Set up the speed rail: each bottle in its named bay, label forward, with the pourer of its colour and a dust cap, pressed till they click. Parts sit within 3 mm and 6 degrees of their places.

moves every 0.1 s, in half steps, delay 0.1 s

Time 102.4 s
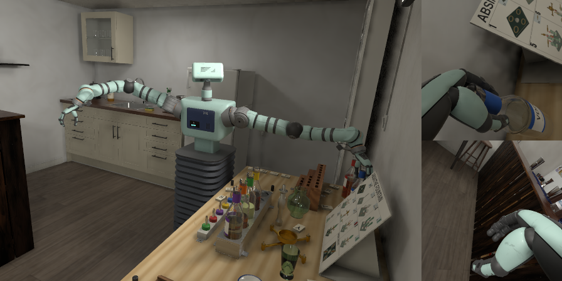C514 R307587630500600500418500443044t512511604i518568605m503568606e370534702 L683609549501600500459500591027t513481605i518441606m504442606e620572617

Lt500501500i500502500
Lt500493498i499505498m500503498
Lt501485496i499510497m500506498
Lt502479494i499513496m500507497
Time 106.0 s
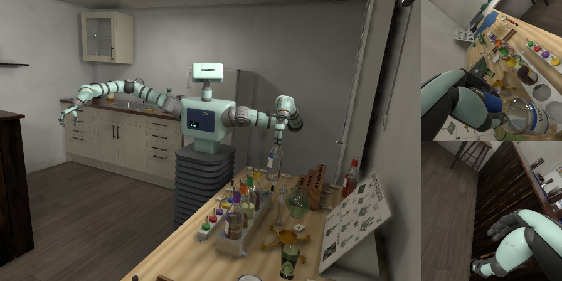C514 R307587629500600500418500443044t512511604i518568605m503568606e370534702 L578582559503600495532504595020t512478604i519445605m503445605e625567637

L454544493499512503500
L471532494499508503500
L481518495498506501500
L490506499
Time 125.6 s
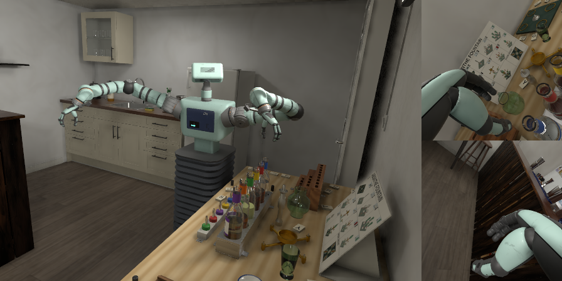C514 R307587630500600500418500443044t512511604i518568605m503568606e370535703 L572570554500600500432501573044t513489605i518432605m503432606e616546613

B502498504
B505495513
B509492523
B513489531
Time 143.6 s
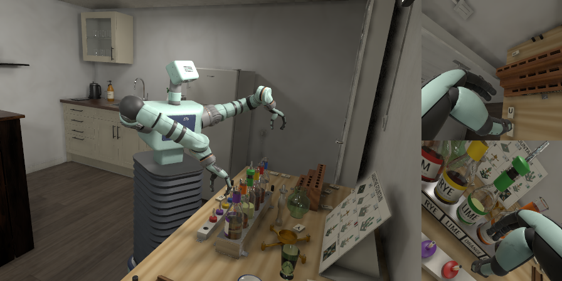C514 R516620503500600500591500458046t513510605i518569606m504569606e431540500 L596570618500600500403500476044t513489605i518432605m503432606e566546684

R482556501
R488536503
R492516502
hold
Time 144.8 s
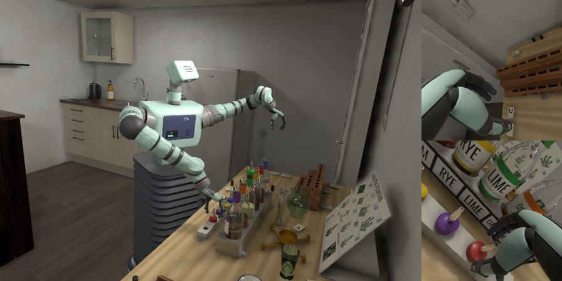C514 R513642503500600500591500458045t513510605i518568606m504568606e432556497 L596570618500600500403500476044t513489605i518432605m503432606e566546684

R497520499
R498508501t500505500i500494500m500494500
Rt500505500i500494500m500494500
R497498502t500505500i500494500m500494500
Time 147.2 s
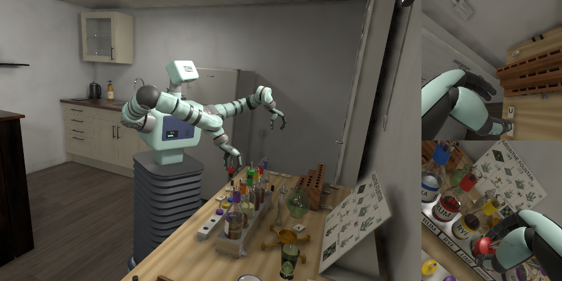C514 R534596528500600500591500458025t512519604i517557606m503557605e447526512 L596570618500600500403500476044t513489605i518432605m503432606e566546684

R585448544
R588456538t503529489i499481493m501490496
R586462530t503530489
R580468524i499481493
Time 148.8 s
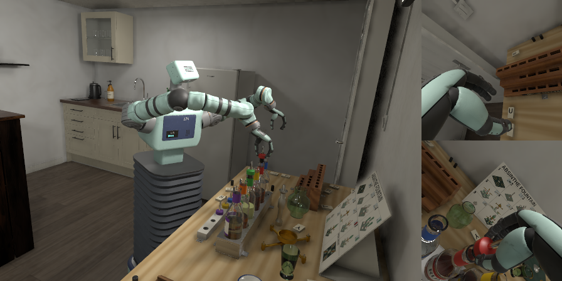C514 R564587539500600500591500458025t513519604i518557605m503557605e470531531 L596570618500600500403500476044t513489605i518432605m503432606e566546684

R496522500t502517495i499490497m501495498
R497520502t501506499i500496499m500498499
R498516501t500499500i500501500m500501500
R497508499t500499500i500501500m500501500
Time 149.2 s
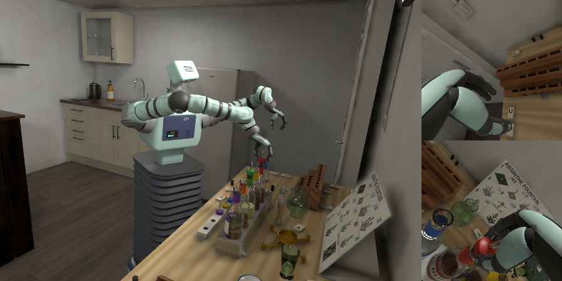C514 R564591539500600500591500458027t513518605i519558605m503558605e471533530 L596570618500600500403500476044t513489605i518432605m503432606e566546684

Rt500499500i500502500m500502500
Rt500498500i500502500m500502500
R496496500t500496500i500504500m500505500
R496488500t500497500m500504500
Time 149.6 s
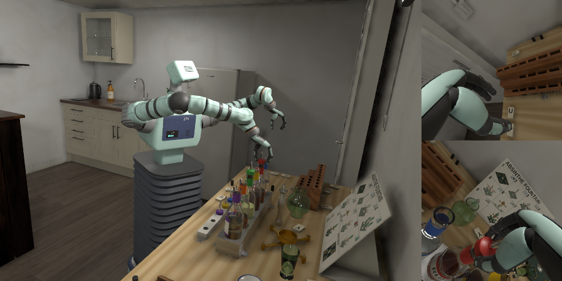C514 R563592539500600500591500458034t513515605i519562605m503562605e471533530 L596570618500600500403500476044t513489605i518432605m503432606e566546684

R496480500t500499500i499502500
R496478500t500501500
R494480501
R494486501
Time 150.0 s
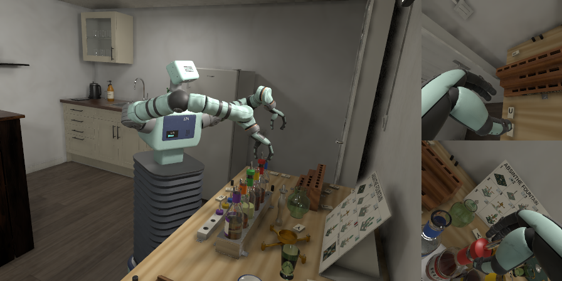C514 R563588539500600499591500458036t513515605i518563605m503563605e470531530 L596570618500600500403500476044t513489605i518432605m503432606e566546684

hold
hold
Rt500503500i500497500m500497500
Rt500509500i500491500m500491500
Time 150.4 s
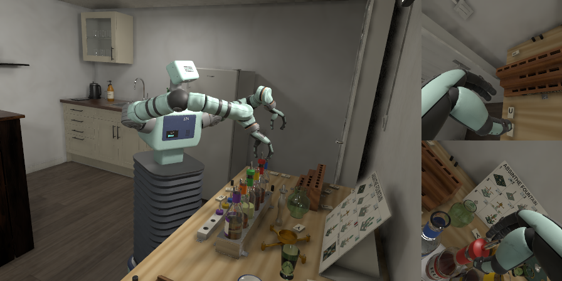C514 R563588539500600500591500458034t513516605i518562605m503563605e470531530 L596570618500600500403500476044t513489605i518432605m503432606e566546684

Rt500503500i500497500m500498500
Rt501512497i500492498m501496499
Rt500503500i500496500m500496500
Rt500503500i500496500m500495500
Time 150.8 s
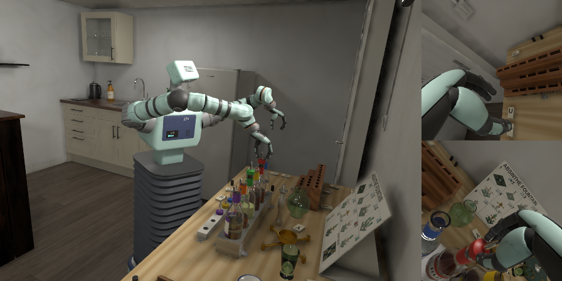C514 R563588539500600500591500458017t513525603i518554605m503557605e470531530 L596570618500600500403500476044t513489605i518432605m503432606e566546684

Rt499501501i500498501m500496500
Rt500503499i500497499
Rt501514495i500490496m500495498
Rt500501500i500498500m500499500
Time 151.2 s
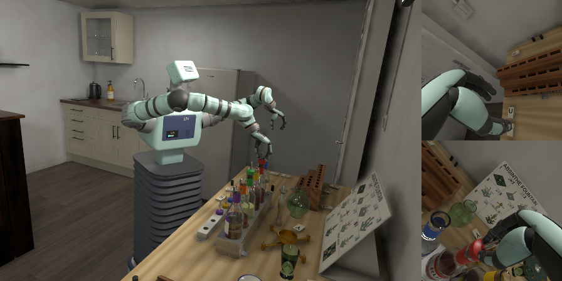C514 R563588539500600500591500458009t513529603i518549604m503552605e470531530 L596570618500600500403500476044t513489605i518432605m503432606e566546684

R497498499t500507498i500496499m500498499
R497502499t501510497i499493498m500497499
R497508499t501509497i499494498m500498499
R497510499t501505499i500496499
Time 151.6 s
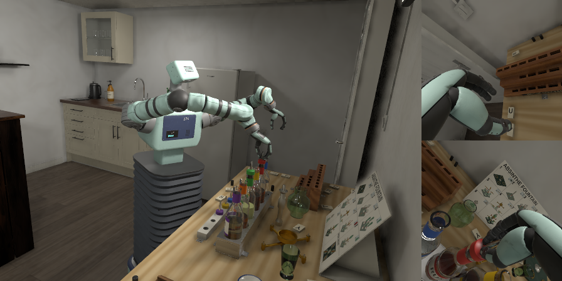C514 R563588539500600499591500458003t513532602i517548604m503549603e470531530 L596570618500600500403500476044t513489605i518432605m503432606e566546684

R499514498t501502500i500497500m500500501
R501518497t500500501i500499500m500501501
R500522496t500499500i500501500m500502501
R500526496t500499500i500503501
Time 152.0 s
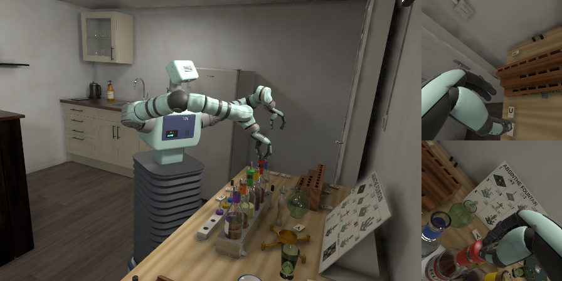C514 R564589539501600499591499458005t513530604i517546603m503549604e471532530 L596570618501600500403501476044t513489605i518432605m503432606e566545684

R501530495t500499500m500502501
R501530495t500499501
Rt500501501
Rt500502500i500502501
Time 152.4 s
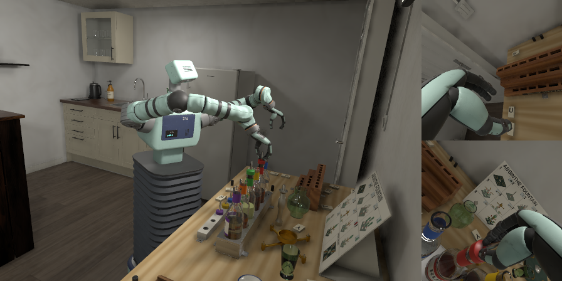C514 R564589539501600499591499458006t513529603i517545603m503550604e471533531 L595570619501600500403501476044t513489605i518432605m503432606e566545684

hold
Rt500500501i500503502
R500522496t500499501
R496512498i500503501
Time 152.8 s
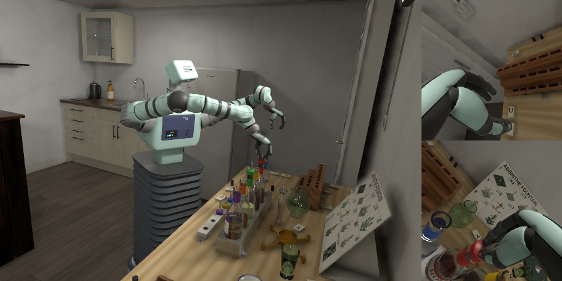C514 R564589539501600499591499458007t513528604i517545603m503550604e471533531 L596570619501600500403501476044t513489605i518432605m503432606e566546684

R493504497t500500499i500501500m500500499
R492496498m500500499
R493494500t500499499i500502500m500501500
Rt500498500i500502500m500502500
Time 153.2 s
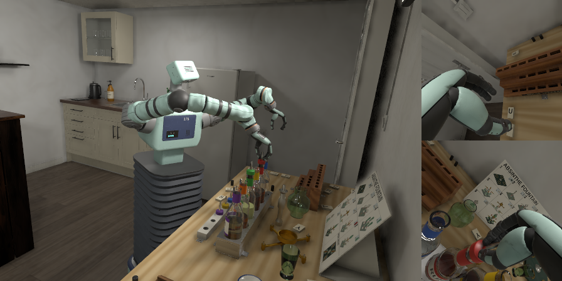C514 R563588538500600500591500458008t513528603i517547603m503551604e470531530 L597570618500600500403500476044t513489605i518432605m503432606e566546684

Rt500497500i500503500m500503500
Rt500494501i500507501m500507501
Rt500493501i500511501m500508501
Rt500494501
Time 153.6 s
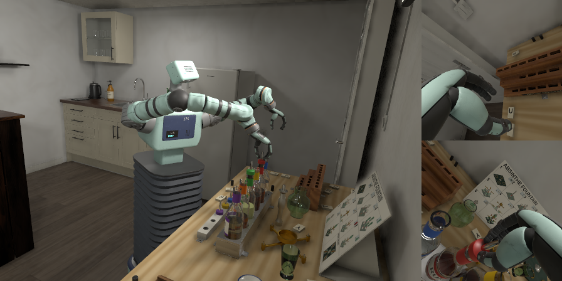C514 R563588539500600499591500458021t513522604i517554604m503557605e470531530 L596570618500600500403500476044t513489605i518432605m503432606e566546684

Ri500506501
Rt500498500m500502500
Rt500497500i500503501m500503500
Rt500497500
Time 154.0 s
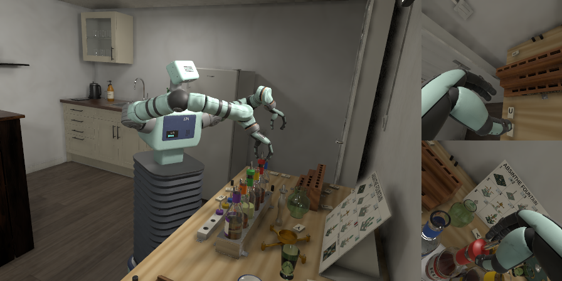C514 R563588539500600500591500458030t512519604i517560605m503561605e470531530 L596570618500600500403500476044t513489605i518432605m503432606e566546684

hold
hold
hold
R497482502t500495500i500506500m500505500
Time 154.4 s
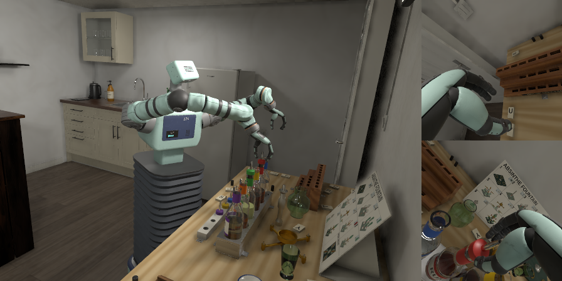C514 R563588539500600500591500458034t512516604i517562606m503563605e470531530 L596570618500600500403500476044t513489605i518432605m503432606e566546684

R496466500t500493500i500507500m500507500
R495450499
R489442497502500499500
R475446489
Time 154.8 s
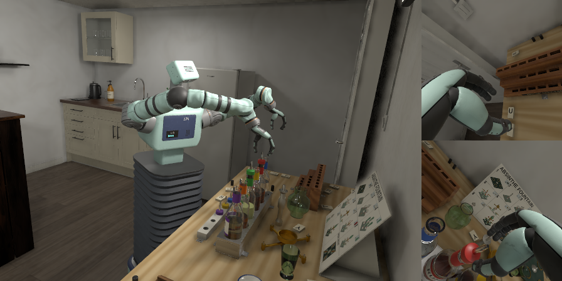C514 R563579538500600500591500458046t512510604i517568606m503569605e468527531 L596570618500600500403500476044t513489605i518432605m503432606e566546684

R459464483
R445488482
R438512486
R439540499
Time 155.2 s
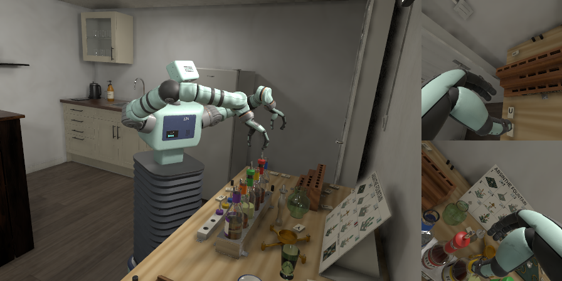C514 R552576535501600500591499458047t512510604i517569605m503570605e459521524 L596570618500600500403500476044t513489605i518432605m503432606e566546684

R444564515
R454580525
R464590529
R468594529
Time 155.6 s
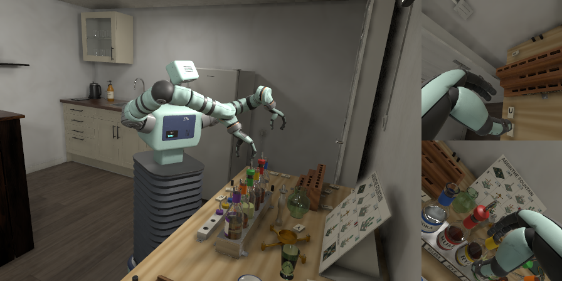C514 R542596540501600500591500458047t512510604i517569605m503570605e456524519 L596570618500600500403500476044t513489605i518432605m503432606e566546684

R473594528
R476596526
R477596523
R478588522
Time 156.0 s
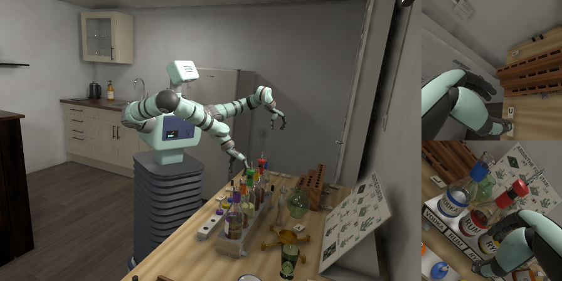C514 R537615545500600500591500458047t512510604i517569605m503570605e461534518 L596570618500600500403500476044t513489605i518432605m503432606e566546684

R482578520
R485558514
R489536509
R493516504
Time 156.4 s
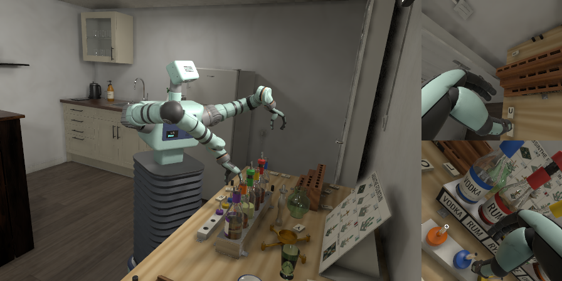C514 R535629548500600500591500458047t512510604i517569605m503570605e465543519 L596570618500600500403500476044t513489605i518432605m503432606e566546684

hold
hold
hold
R497506499
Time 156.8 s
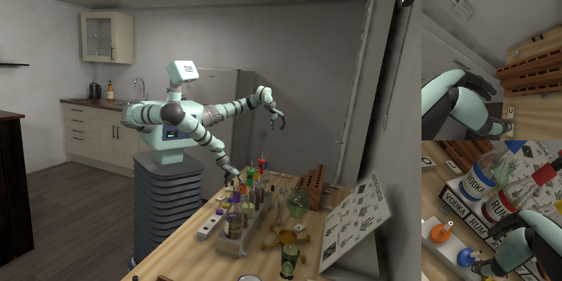C514 R534629548500600500591500458047t512510604i517569605m503570605e465543519 L596570618500600500403500476044t513489605i518432605m503432606e566546684

R496518498
R496534498
R497546499
R497546499
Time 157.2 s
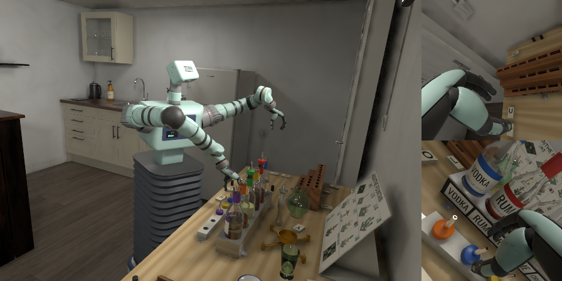C514 R534637548500600500591500458047t512510604i517569605m503570605e466549519 L596570618500600500403500476044t513489605i518432605m503432606e566546684

R498538501t500504500i500497500m500497500
R497528502t500506500i500495500m500495500
R496520500
Rt500505500i500495500m500495500
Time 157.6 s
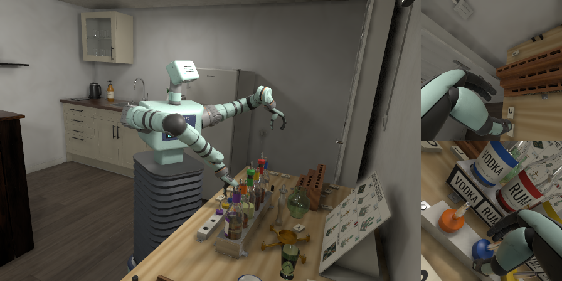C514 R534644548500600500591500458038t512514604i517565606m503566605e468555519 L596570618500600500403500476044t513489605i518432605m503432606e566546684

R498500501t500504500i500495500m500495500
Rt500504500i500494500m500495500
Rt500504500i500494500m500495500
Rt500504500i500496500m500495500
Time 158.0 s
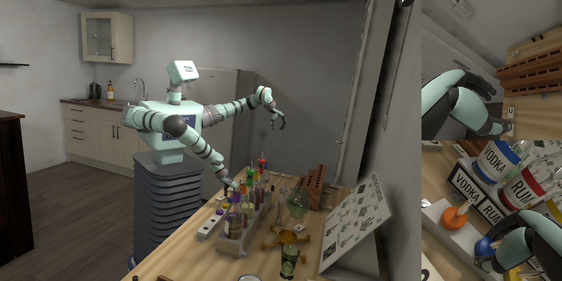C514 R534645548500600500591500458029t512518605i517559606m503560605e468555519 L596570618500600500403500476044t513489605i518432605m503432606e566546684

Rt500499500i501500500m500495500
Rt501506499i500495499m500499500
Rt502518495i500487496m500497498
Rt502523493i499485495m500495497e498510497
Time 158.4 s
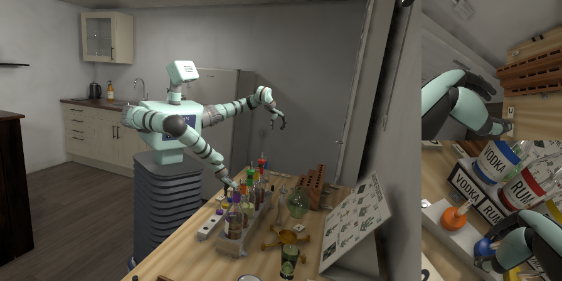C514 R534645548500600500591500458027t513518604i518557605m503558605e468555519 L596570618500600500403500476044t513489605i518432605m503432606e566546684

Rt502521494e485534483
Rt502521494i499485495m501493498e476558475
Re468568475
R495496499t502524493i500484495e470568481
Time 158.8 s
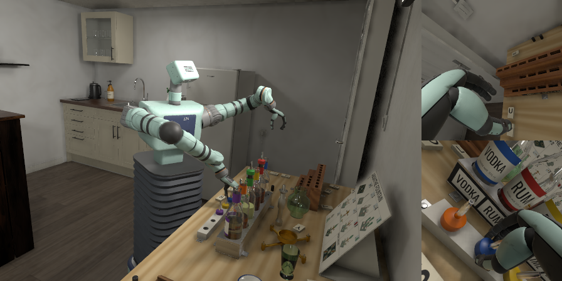C514 R535645548500600500591500458025t512519604i518557605m503558605e463566514 L596570618500600500403500476044t513489605i518432605m503432606e566545684

R496486500t502525492i499483495m500493498e481538488
R498472501m500492498e494502494
R498458501m500492497e500476496
R502444503t503526491i499482494m501491497e500464496
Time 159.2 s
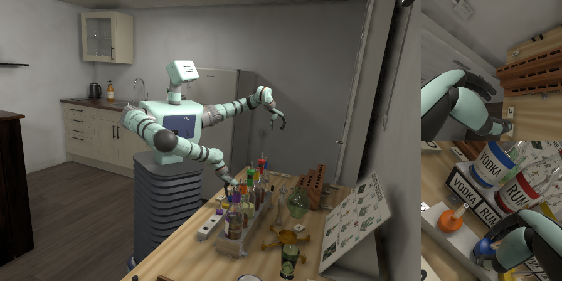C514 R534639548500600500591500458025t512520604i518557606m503558605e460568512 L596570618500600500403500476044t513489605i518432605m503432606e566546684

R511428510e509456504
R521412515t504527491e517446513
R530406522t504527490i499481493e521440520
R536402525e525444527
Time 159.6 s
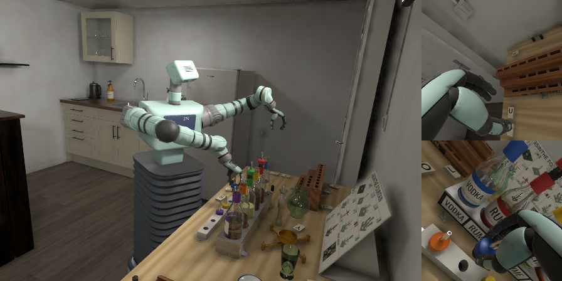C514 R539622551500600500591500458025t512520604i518557606m504558605e463556514 L596570618500600500403500476044t513489605i518432605m503432606e566545684

R539400526t503528490i499480493e525448529
R539398526t503529489m500490496e525448534
R537400522e522446536
R536400518e521448539
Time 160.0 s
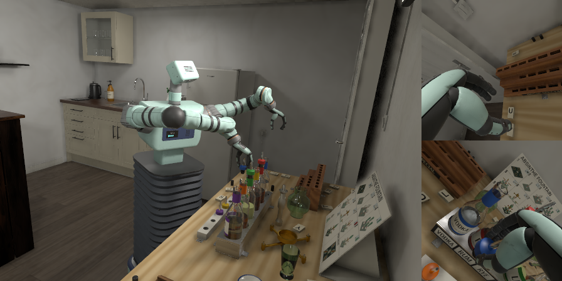C514 R548601556500600500591500458024t512520604i518557606m503558605e468544521 L596570618500600500403500476044t513489605i518432605m503432606e566546684

R543406514e523460542
R553418510e532474549
R565442503e536492555
R571470497499500498500
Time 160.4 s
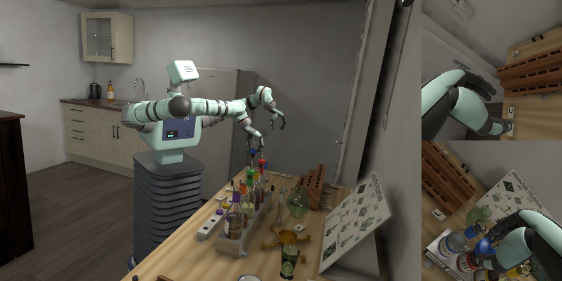C514 R563583558499600500591501458024t512520604i518557606m503558605e473537532 L596570618500600500403500476044t513489605i518432605m503432606e566545684

R559490493
R538500493
R516502495
R501500497499500498500
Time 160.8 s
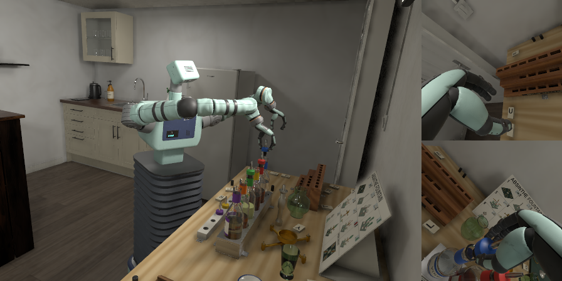C514 R571583557500600500591500458024t512520604i518557606m503558605e479540540 L596570618500600500403500476044t513489605i518432605m503432606e566545684

hold
hold
R501504502
R505510501
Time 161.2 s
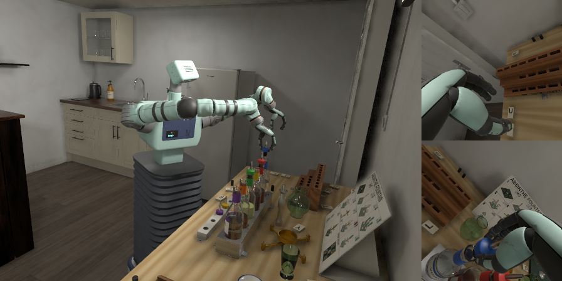C514 R571583557500600500591500458024t512520604i518557606m503558605e479540540 L596570618500600500403500476044t513489605i518432605m503432606e566545684

R503514501
R498518501
R496520500
R495520499t502522493i500484495m501493498
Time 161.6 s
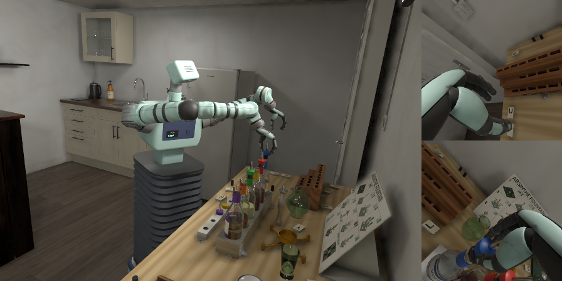C514 R572588557500600500591500458024t512520604i518557606m503558605e480543540 L596570618500600500403500476044t513489605i518432605m503432606e566545684

R496520500t501508499i500495499m500497500
R496516500t500499500i500501500m500501500
R496508500t500499500i499501500
Rt500499500i499502500m500502500
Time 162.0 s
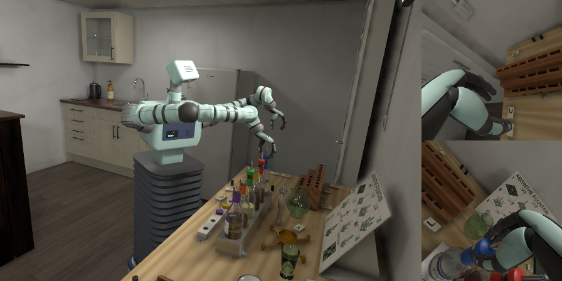C514 R571592557500600500591500458028t512518605i518558606m503559605e480545540 L596570618500600500403500476044t513489605i518432605m503432606e566545684

Rt500498500i499502500m500502500
Rt500495500i500506500m500506500
R496490500t500497500
R495480499t501499500i500503500m501502500
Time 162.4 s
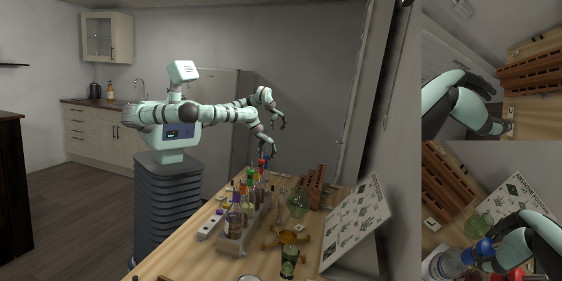C514 R571591557500600500591500458037t512514605i518563606m503564605e480545540 L596570618500600500403500476044t513489605i518432605m503432606e566545684

R493476500
R493478500i500499499
R494486501t500501500m500499500
hold
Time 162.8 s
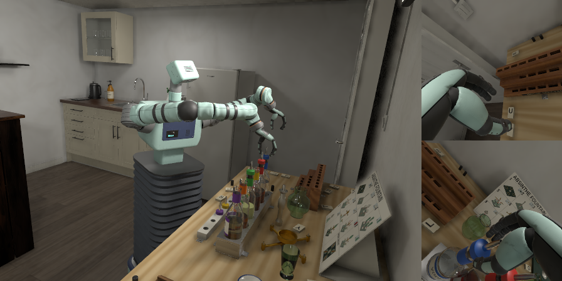C514 R571588557500600500591500458036t513515605i518563605m504564605e479542539 L596570618500600500403500476044t513489605i518432605m503432606e566545684

hold
Rt500503500i500498500m500497500
Rt500508500i500492500m500492500
Rt500504500i500496500m500497500
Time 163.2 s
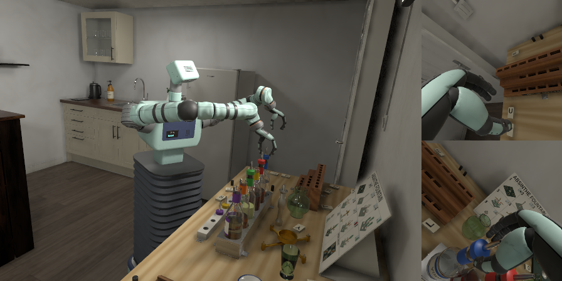C514 R571588557500600500591500458030t513518605i518560605m503560605e479542539 L596570618500600500403500476044t513489605i518432605m503432606e566545684

Rt500509498i500496499m500498499
Rt500501500i500499500m500498500
Rt500503500i500497500m500496500
Rt500502501i500498501
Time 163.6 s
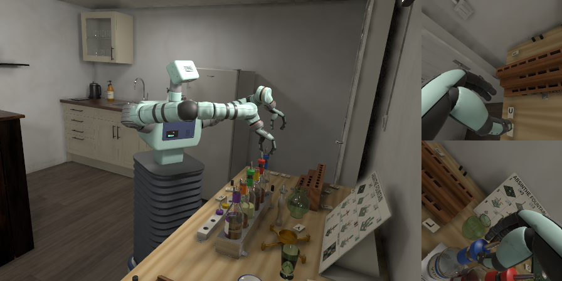C514 R571588557500600500591500458021t513523604i518556605m503556605e479542539 L596570618500600500403500476044t513489605i518432605m503432606e566545684

Rt500503500i500497500m500496500
Rt500501500i500499500m500499500
Rt501512497i500492498m500496499
Rt500501500i500499500m500499500
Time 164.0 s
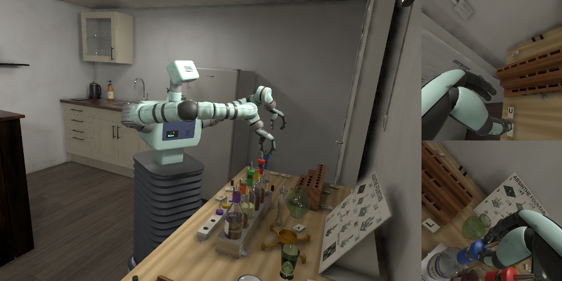C514 R571588557500600500591500458013t513527604i518553605m503553605e479542539 L596570618500600500403500476044t513489605i518432605m503432606e566545684

Rt500504499i500498500m500498500
R497498499t501510497i500494499m500496499
R497502499t499497501i500501501m500500501
R497506499
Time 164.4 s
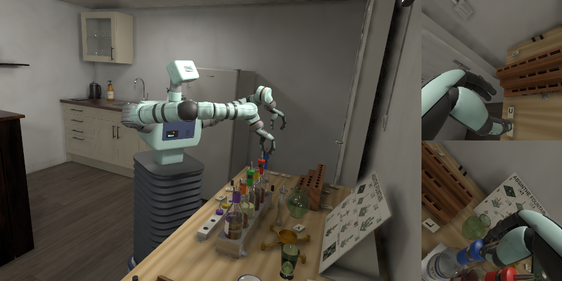C514 R571588557500600500591500458005t513532603i518549605m503550605e479543539 L596570618500600500403500476044t513489605i518432605m503432606e566545684

R497512499t499493502m500502501
R500514500m500503501
R500518500t500498500m500504502
R500524500t500498500m500505503
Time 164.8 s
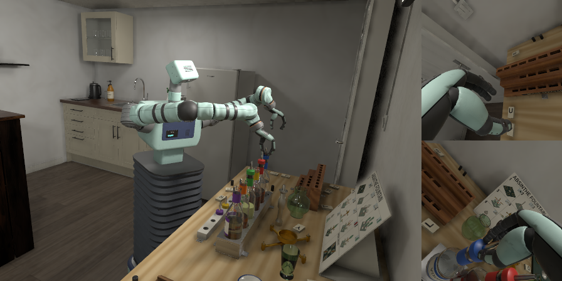C514 R571589556501600499591499458011t513527604i518552605m504549603e480543540 L596570618500600500403501476044t513489605i518432605m503432606e566545684

R502526499m500506503
R503530498
Rt500498501m500507504
Rm500508504
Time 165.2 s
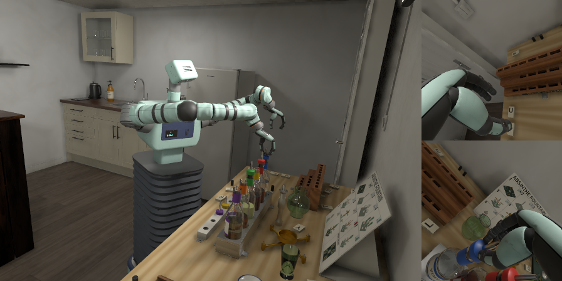C514 R571589556501600499591499458011t513527604i518552605m504549603e480544540 L595569619501600500403501476044t513489605i518432605m503432606e566545684

Rm499509504
Rm499509505
R502528499m499509505
R500522500i501501500m500509504
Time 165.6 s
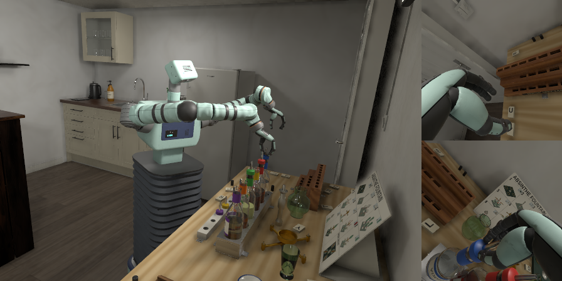C514 R571589556501600499591499458012t512527604i517552605m503551604e480544540 L595570619501600500403501476044t513489605i518432605m503432606e566546684

R498512501t500494501i501505500m500512504
R496504500t501487501i501511500m500519504
R494496501t501487501i500508500m500521504
R495492503t500493500m500513501
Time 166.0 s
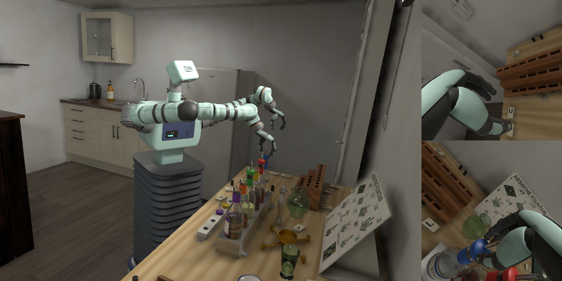C514 R571589556500600500591500458034t513517605i518560605m503567608e479543540 L597570618500600500403500476044t513489605i518432605m503432606e566546684

Rt500500499i499500500m500497498
Rt500503499m500491497
Rm500492498
hold
